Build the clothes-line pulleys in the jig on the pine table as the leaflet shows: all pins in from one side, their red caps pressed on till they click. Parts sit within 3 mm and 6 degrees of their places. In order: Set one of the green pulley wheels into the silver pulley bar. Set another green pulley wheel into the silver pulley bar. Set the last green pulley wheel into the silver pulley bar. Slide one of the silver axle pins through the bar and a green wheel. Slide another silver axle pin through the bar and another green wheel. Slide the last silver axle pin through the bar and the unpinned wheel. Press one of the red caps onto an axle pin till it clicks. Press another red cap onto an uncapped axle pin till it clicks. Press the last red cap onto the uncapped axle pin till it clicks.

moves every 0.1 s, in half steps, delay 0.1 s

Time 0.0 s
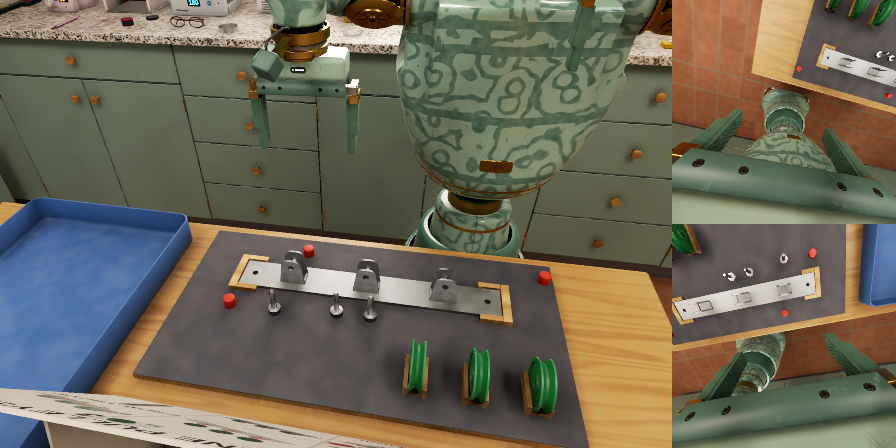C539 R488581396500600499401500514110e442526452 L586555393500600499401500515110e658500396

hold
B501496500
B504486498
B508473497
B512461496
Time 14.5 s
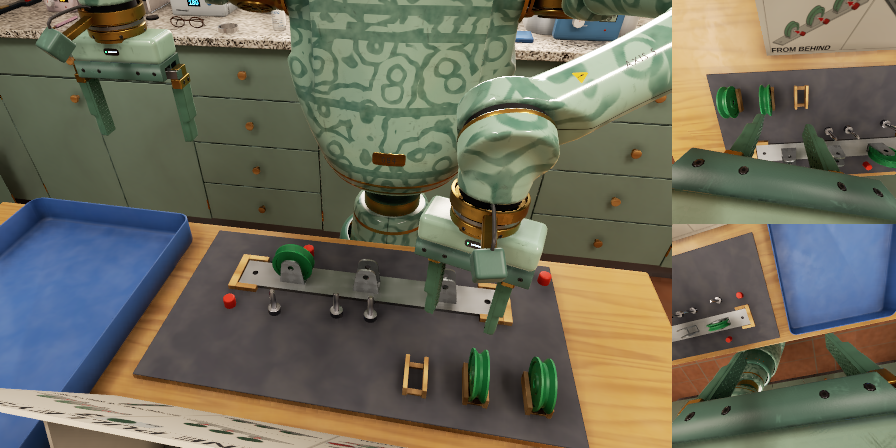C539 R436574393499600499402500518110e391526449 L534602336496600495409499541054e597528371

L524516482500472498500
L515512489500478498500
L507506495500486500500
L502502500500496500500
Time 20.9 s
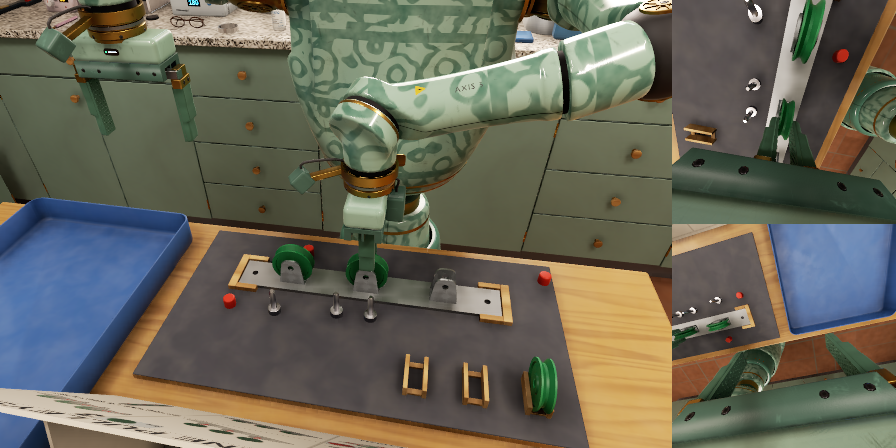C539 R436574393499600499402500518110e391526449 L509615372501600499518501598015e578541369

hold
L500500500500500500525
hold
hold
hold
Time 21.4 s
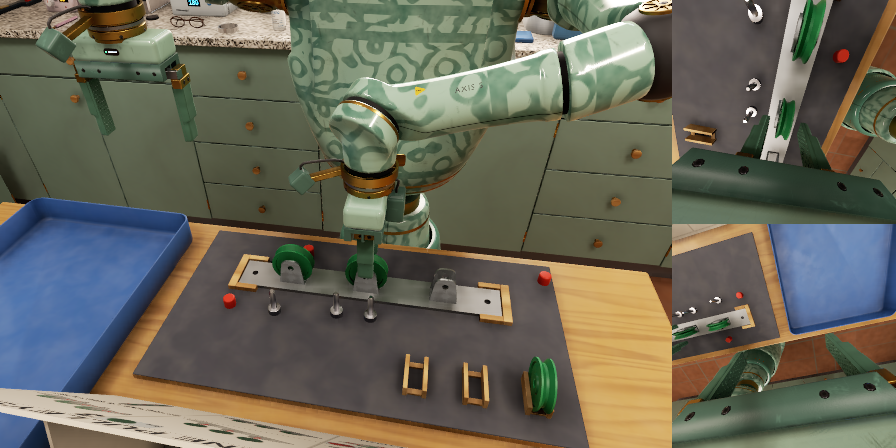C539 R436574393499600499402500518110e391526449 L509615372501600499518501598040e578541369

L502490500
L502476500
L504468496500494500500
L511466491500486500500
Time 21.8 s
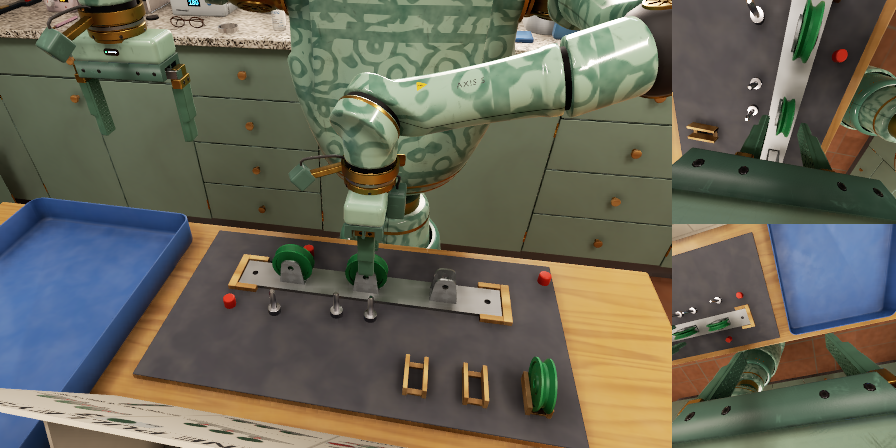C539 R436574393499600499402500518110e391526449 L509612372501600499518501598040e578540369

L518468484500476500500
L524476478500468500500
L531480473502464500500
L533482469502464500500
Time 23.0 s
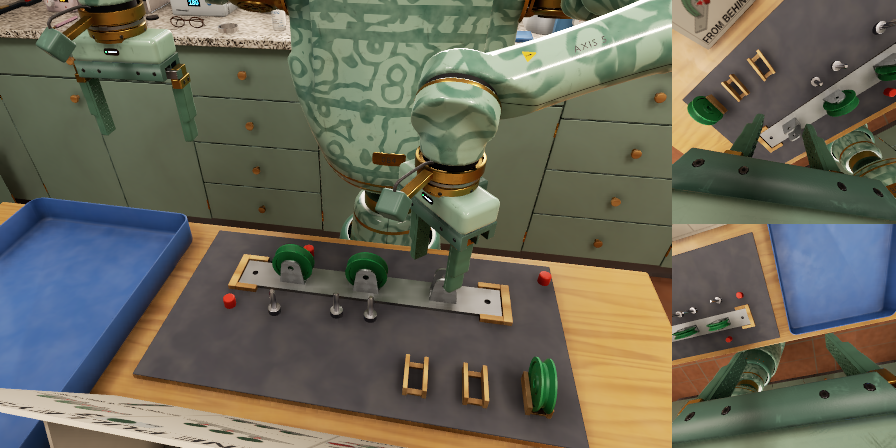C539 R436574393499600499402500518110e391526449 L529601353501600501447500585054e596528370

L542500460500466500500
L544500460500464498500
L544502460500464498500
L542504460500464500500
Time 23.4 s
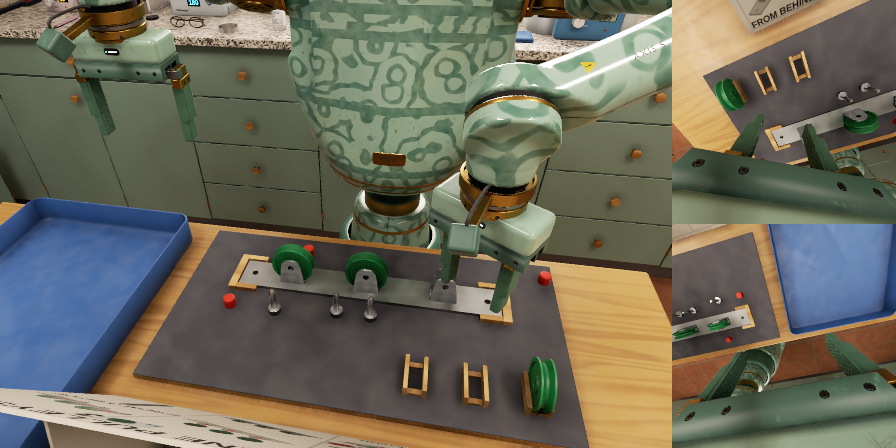C539 R436574393499600499402500518110e391526449 L539601344501600502426500568054e602528372

L540508460500464500500
L542510462500464500500
L540510464500464500500
L538512464500464498500
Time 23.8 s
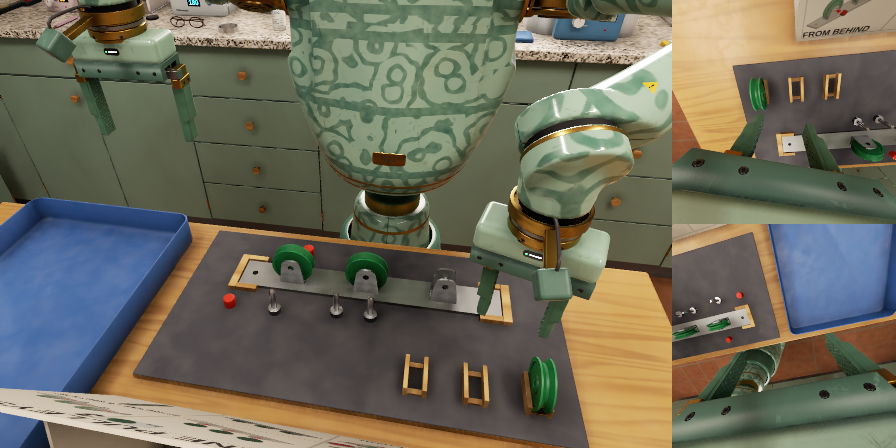C539 R436574393499600499402500518110e391526449 L548603336501600503411499545054e606529372

L535512467500468498500
L527510475500474500500
L518508486498482500500
L509504495
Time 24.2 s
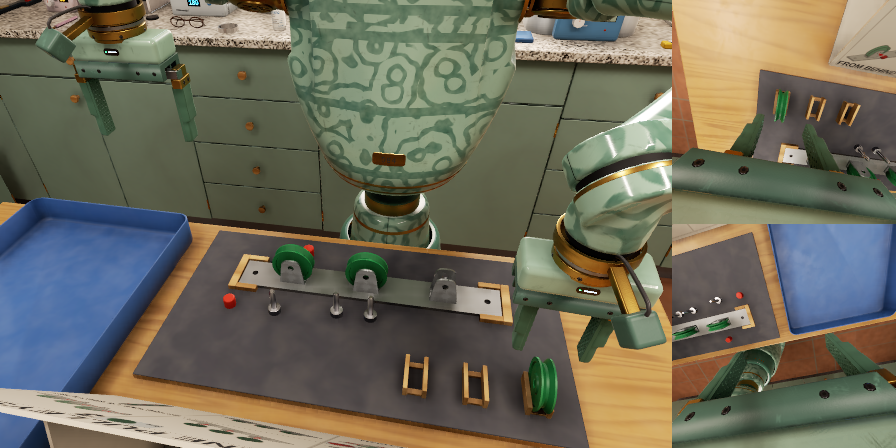C539 R436574393499600499402500518110e391526449 L556605328500600504402499522054e607531373

L502498500500498500500
hold
hold
L498514502498500500480
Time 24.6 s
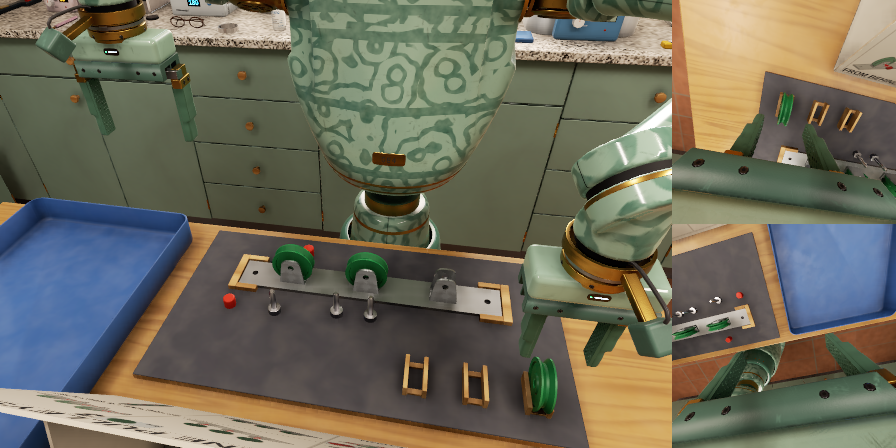C539 R436574393499600499402500518110e391526449 L557606328500600503402500518054e607531373

L498528502
L500536502
L500538502
L500530502498500500500
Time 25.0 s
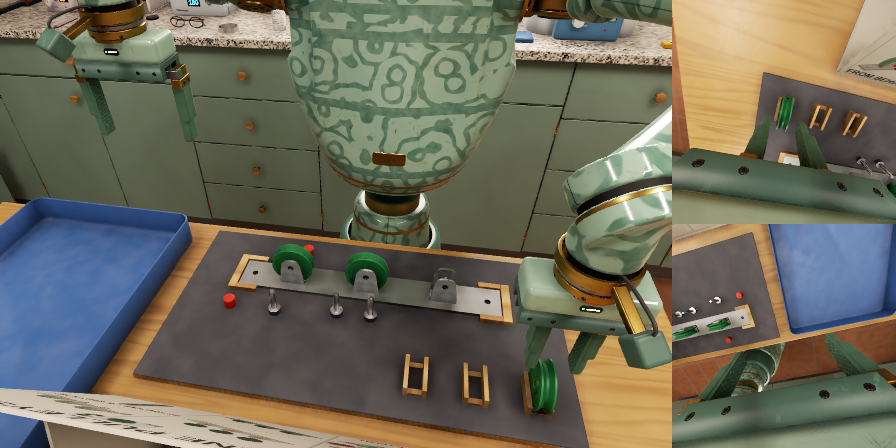C539 R436574393499600499402500518110e391526449 L557611328501600503402500518034e607534372

L500518502
hold
hold
L500500500500500500466
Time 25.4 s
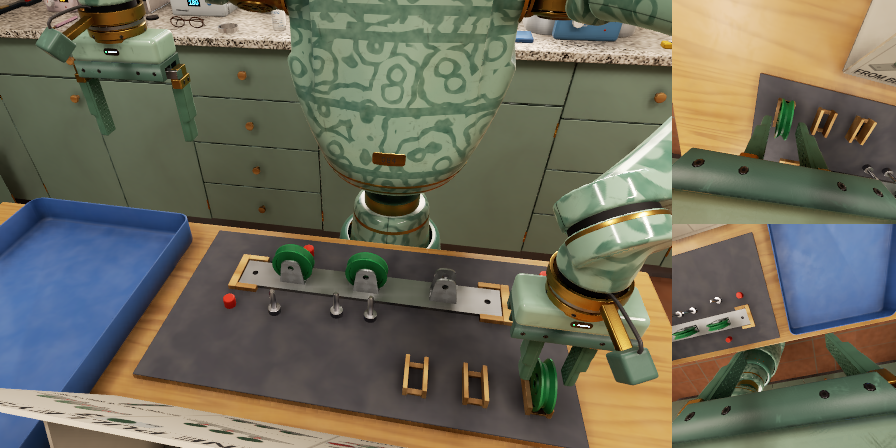C539 R436574393499600499402500518110e391526449 L556616328501600502402500518034e606536372

hold
hold
L502498502
hold
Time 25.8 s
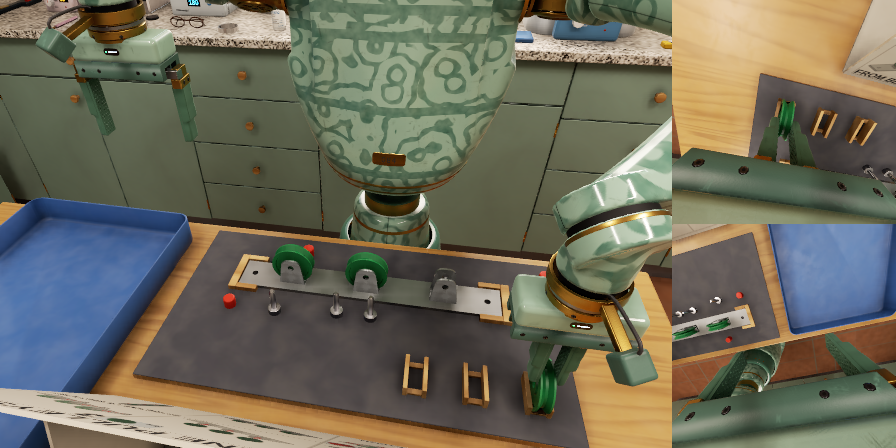C539 R436574393499600499402500518110e391526449 L556616328501600502402500518015e606536372

hold
hold
L500486500
R502498500500498500500 L498470502500502500500
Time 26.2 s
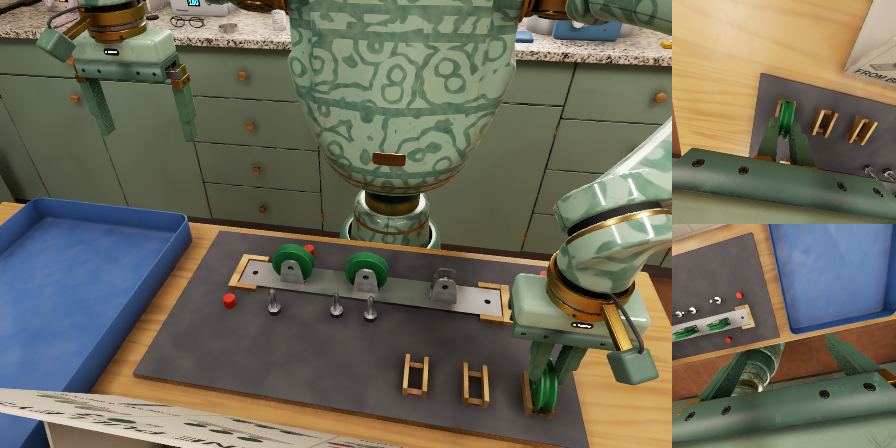C539 R436574393499600499402500518110e391526449 L557615328501600502402500518015e607536372

R508492499500492500500 L495464508500512498500
R517486494500486500500 L494464516502520496500e496472502
R525482486500480500500 L490468523505528494500
R534482483500474500500 L487472527505534492500
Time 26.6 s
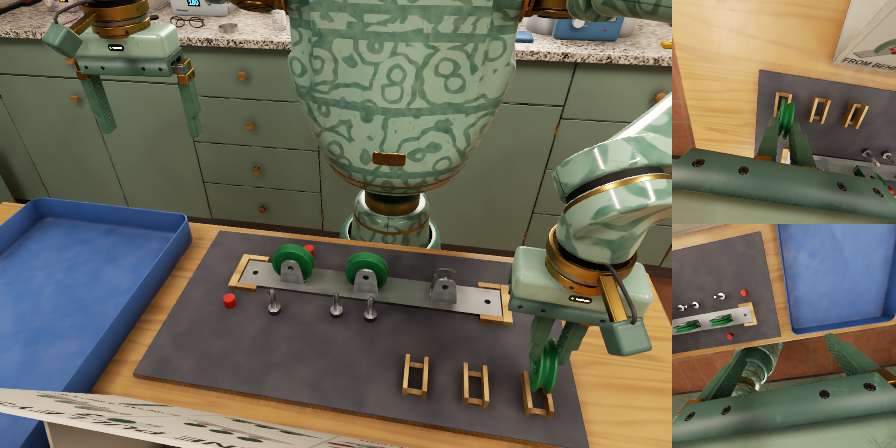C539 R438572392499600499401499510110e391524447 L555608330503600502404502528015e607532372

R542486480500474498500 L483476530505536494500
R546490479500474498460 L482478534505536494500
R551496477500474500460 L482478538505536494500
R553502473498474500460 L480480538504536496500
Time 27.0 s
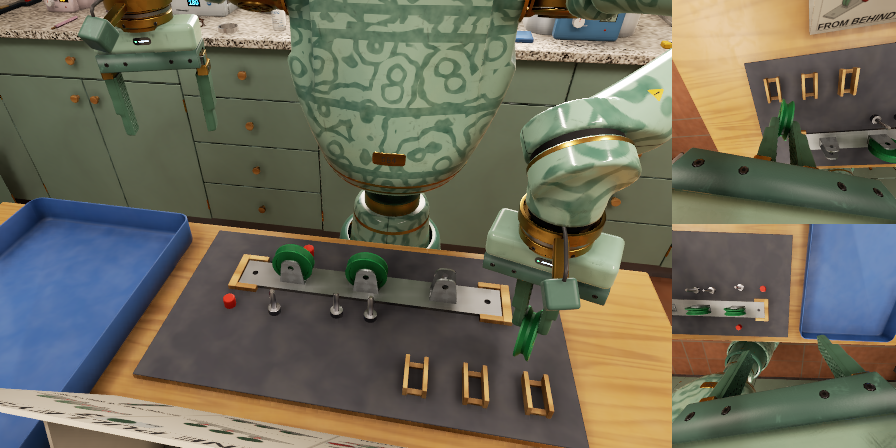C539 R448569388500600500401500489074e395521439 L552603337509600504416505554015e605528372

R557506472498474500474 L480484540506536499500
R559510472498476500500 L480486540506536501500
R561516472500476498500 L480488540504536502500
R561522470500476498500 L480490540504536502500
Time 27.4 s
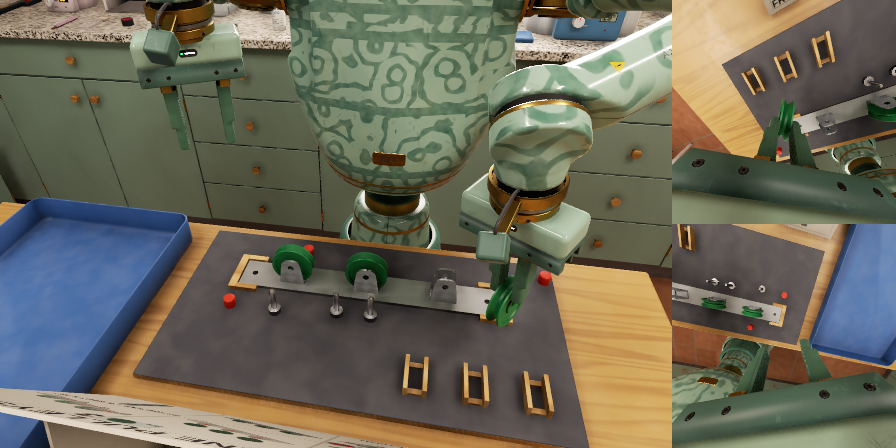C539 R460571381500600500404499470044e402520427 L547599346510599505434503575015e604526372

R561528470498476500500 L482492540504536502500
R559534472498476500500 L482494540504536504500
R559540472498476500500 L482496538503536506500
R559544472498476498500 L482498536503536508500
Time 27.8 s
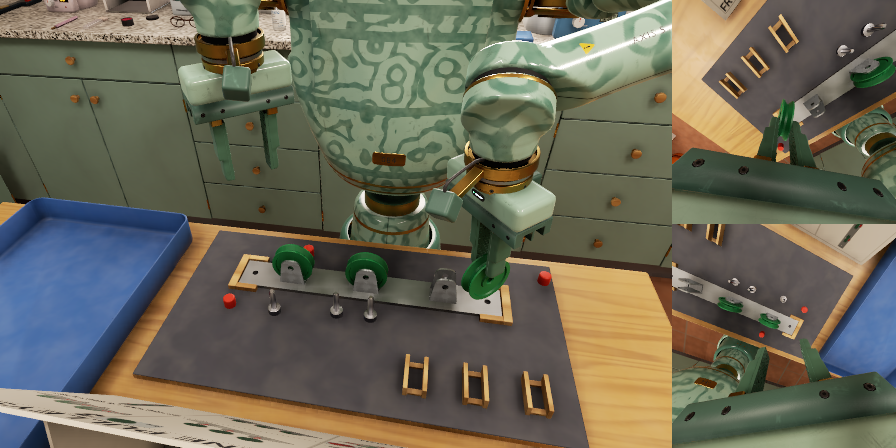C539 R473578374499600500412500453044e412523414 L543598354509600504458500591015e604526373

R555550473498476498500 L482502534501536508500
R553554475498476500500 L483504532501534508500
R551560475498478500500 L485506531501534510500
R547566477498478500500 L487506527499536510500
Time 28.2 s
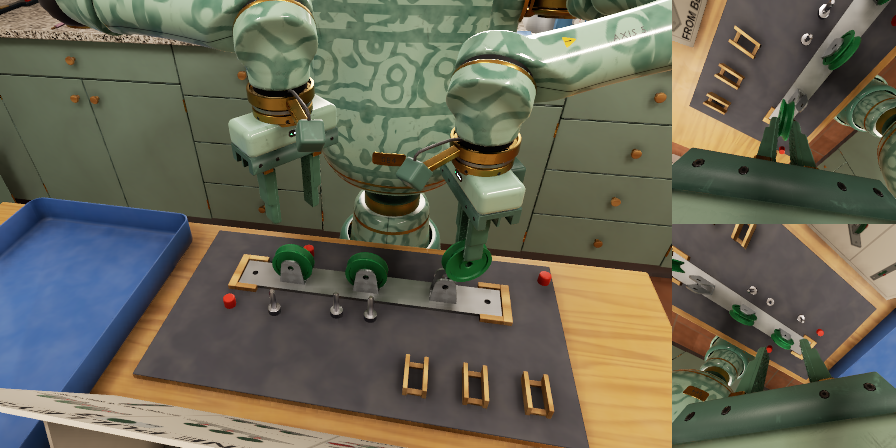C539 R486589368500600500422500438044e422531404 L539599361504600503484498599015e605529372

R542572480498478500500e537564476 L490510523497536510500
R538574482498478500500 L490510521497534510500
R532568485498482500500 L492510517499528510500
R523554488498486500500 L495508514499522508500
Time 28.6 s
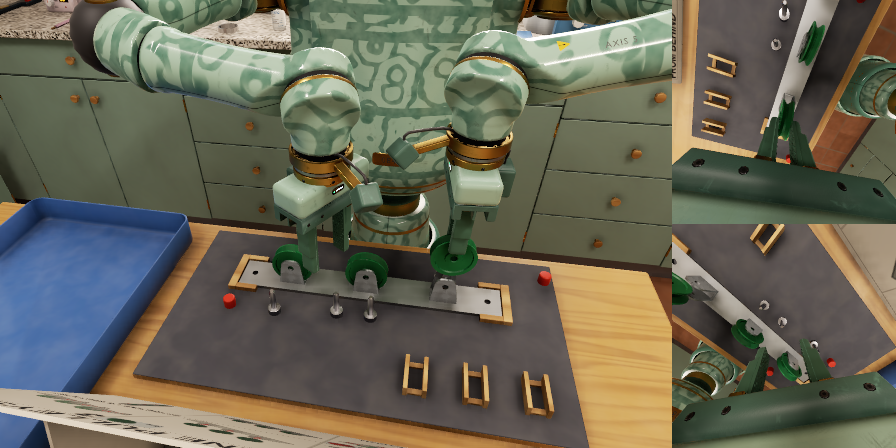C539 R495605363500600500433500426044e431543398 L536601366497600501511500599015e608533373

R511530495 L497504508
hold
L498498502500500500500
hold
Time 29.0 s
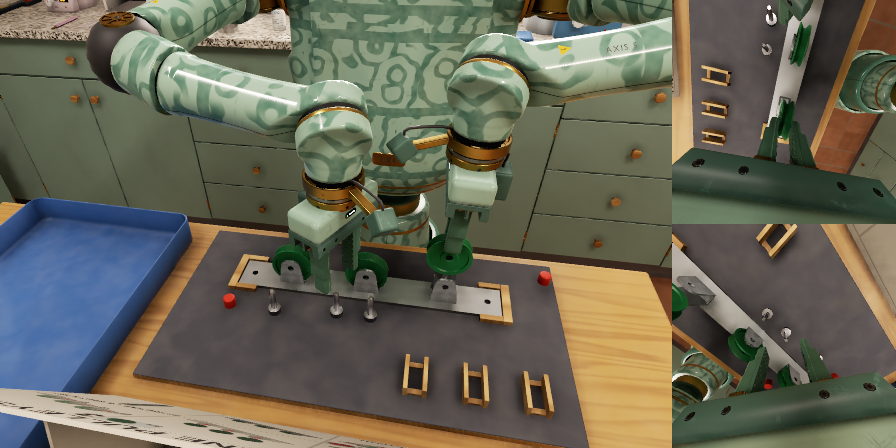C539 R497610362500600499437500423044e435549397 L536602367495600501518500598015e609536373

R500500500
hold
R500508500500500500482 L500502500
R498522498 L502506500
R498534498 L502512500
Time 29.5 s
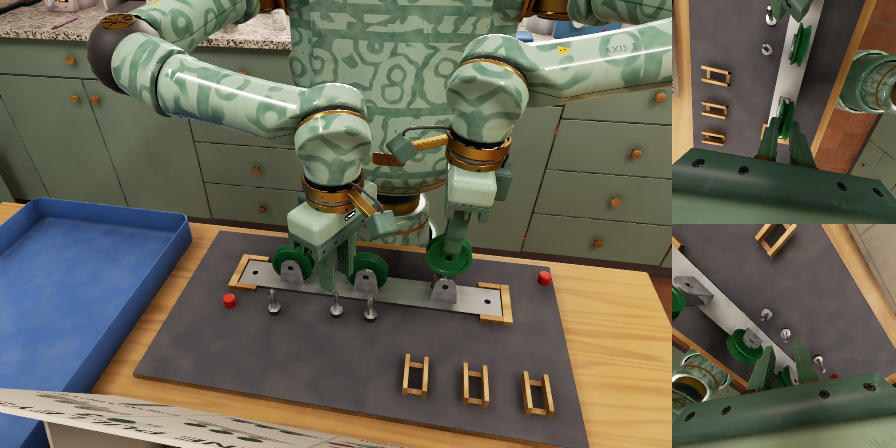C539 R497611362500600499437499423026e434549397 L536602367495600501518500598015e609536373

R498542500 L502518500
R498540500 L502530502
R500528500 L502544502
R500512500 L500546502
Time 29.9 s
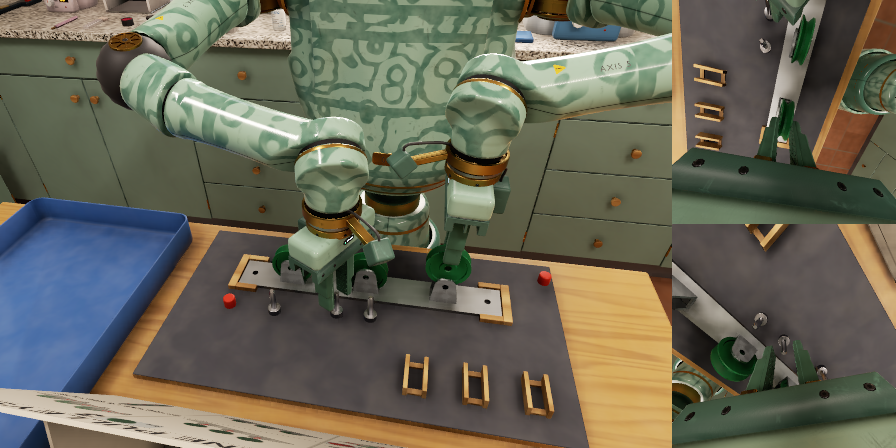C539 R497620361500600500436500423026e435555398 L536608367495600501518500598015e609539373

R500504502 L500534502
L500520502
hold
hold
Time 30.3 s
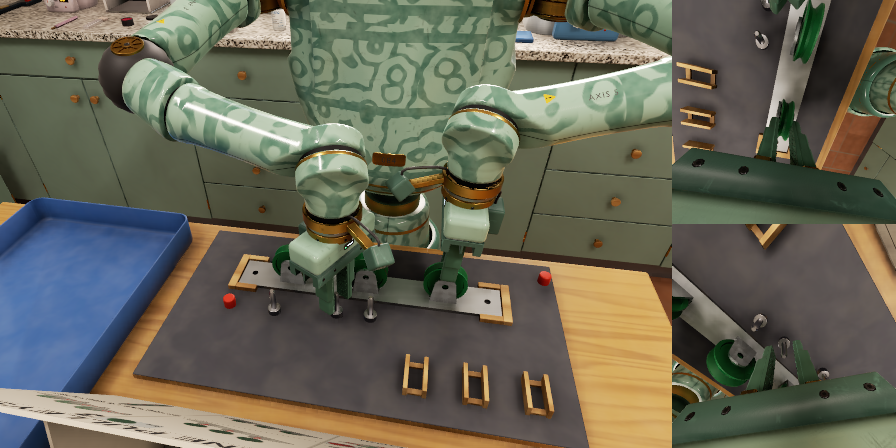C539 R497621362500600499436500423026e435556398 L536615367495600501518500598015e609544372

hold
R500498500500498500474
hold
hold
hold
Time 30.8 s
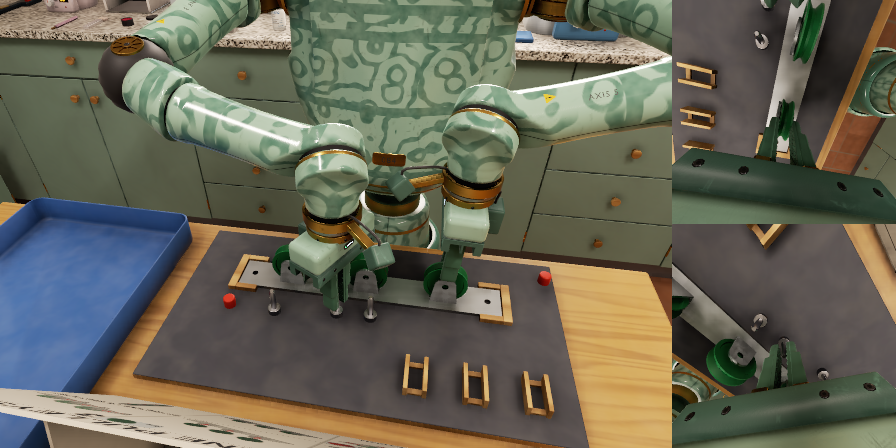C539 R497621361500600499437500422007e435556398 L536615367495600501518500598015e609544373

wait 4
R500498502
hold
hold
L500500500500500500525
hold
hold
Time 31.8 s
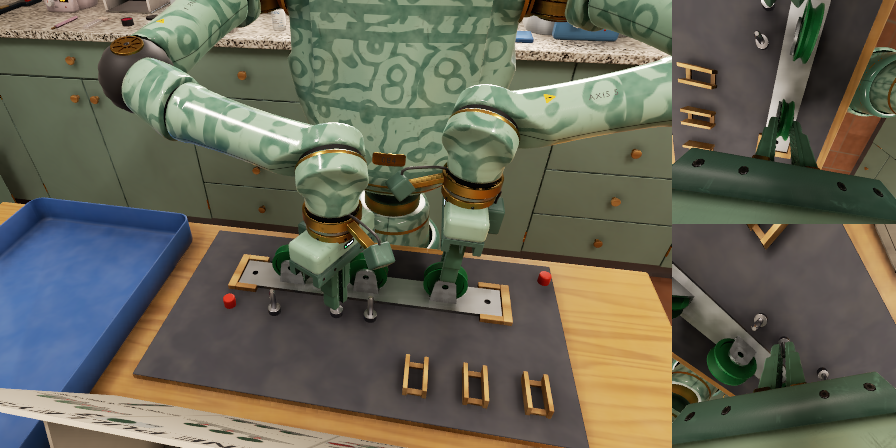C539 R497621362500600499437500422006e435556398 L536615367495600501518500598033e609544373

hold
R500496500 L500496502
R500484500 L502484502
R502470502500502498500 L502468500500500502500
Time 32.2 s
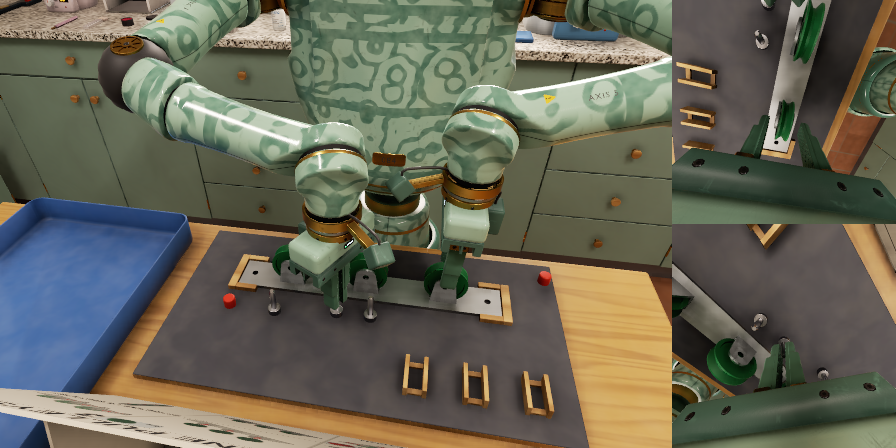C539 R497621361500600499437500422006e435556398 L536615367495600501518500598040e609544372

R506456505499502490500 L500450500499500510500
R510444503496502478500 L500440500500498518500
R517442508497502470500 L500438500499496526500
R523444510498504464500 L502440502499496530506
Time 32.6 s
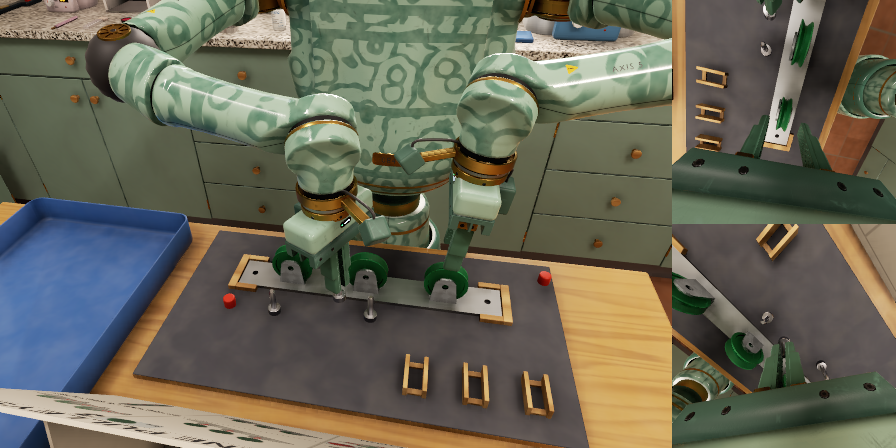C539 R498612362509600498436504423006e431552399 L536605367487599500517502599040e614540374

R529446511496504461500 L504444502499498532500
R533446511496504461500 L504448502499498532500
R535450514496504461500 L502456500499498532500
R537456514496502461500 L500464500499498532500
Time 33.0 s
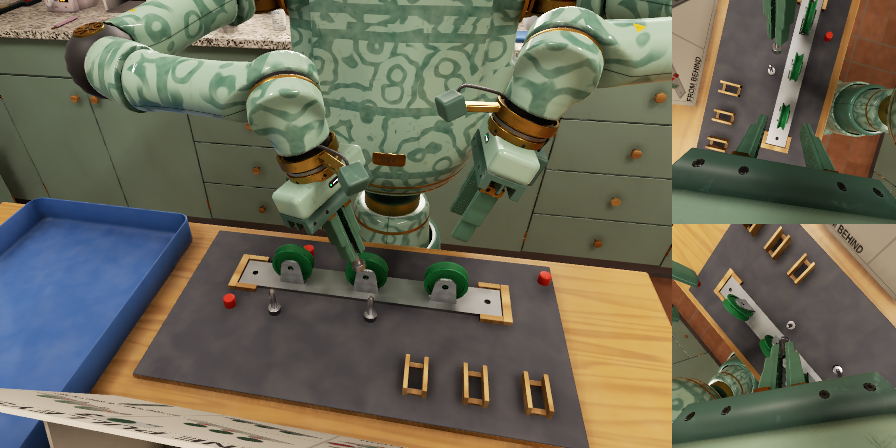C539 R504600364535593494437519424006e423554404 L537592367465594499514507599046e627540381

R537462514496502463500 L496474502501496534500
R537466512494504461500 L490482501501496534500
R537474512494504461500 L480494500499498532500
R535480510496504463500 L472504499499498532500
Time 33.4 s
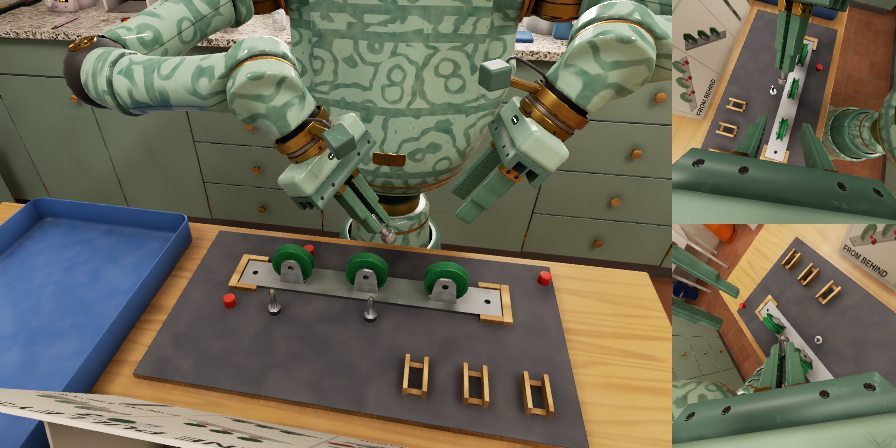C539 R511592367557582491443532425006e418560409 L536587367445584497510510599046e637544389

R529488507497504468500 L472512499499496528500
R523494506496502476500 L474514501498496520500
R512498503497502486500 L484508502499498512500
L494502501
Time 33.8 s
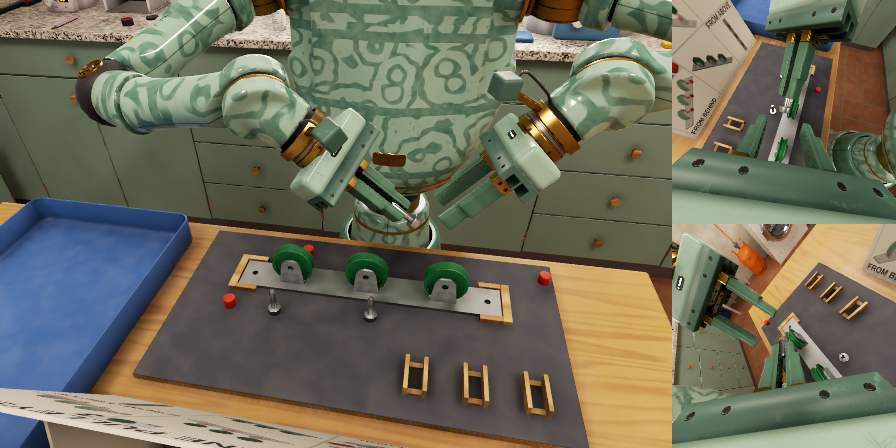C539 R519588369577563487451544425006e417569414 L530589367428569495505513599046e638551391

hold
hold
L488512499498502500492
L476524498496504500500
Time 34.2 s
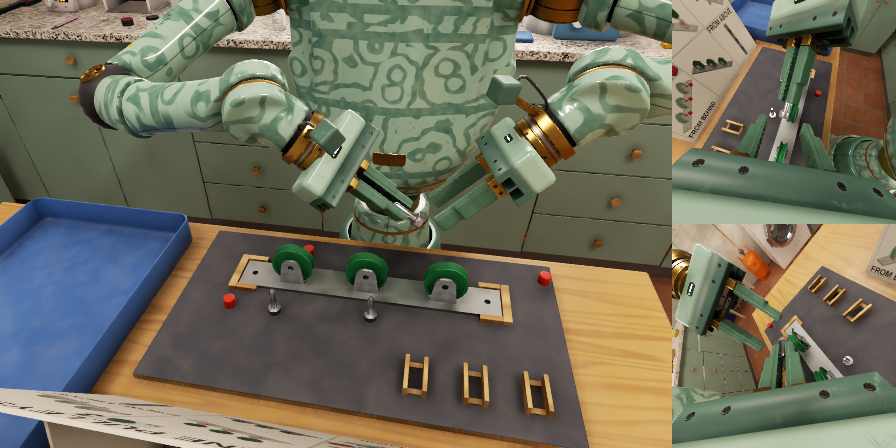C539 R519588369578561486452545425006e417570415 L529589367426567494505513599046e639552392

L474524499
L480518500
L490508501
hold
